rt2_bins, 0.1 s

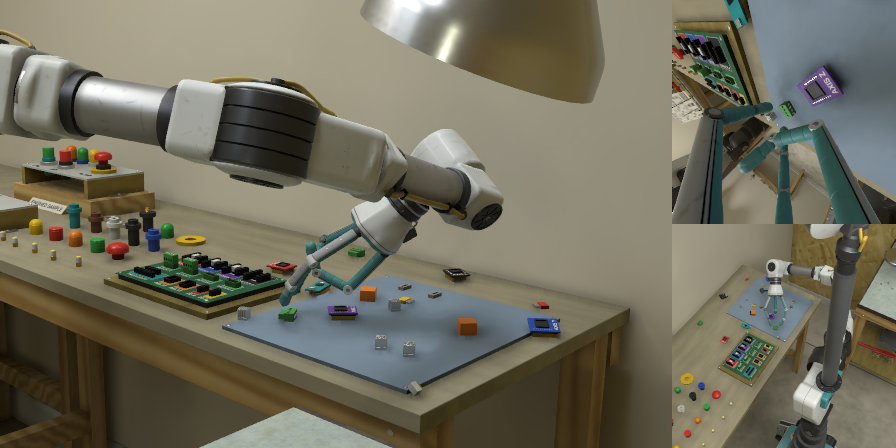R 426 -378 28, -38 59 -71, -53 -77 -35, 52, tips 0 -27 200, -38 -22 123, -23 13 200. Base. Camera -448 -1244 418, 72 66 -22, 67 -74 2

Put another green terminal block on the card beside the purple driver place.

0 128 128 124 128 128 128 179 128 128 128 128 128 128 128 128 128 128 128 128
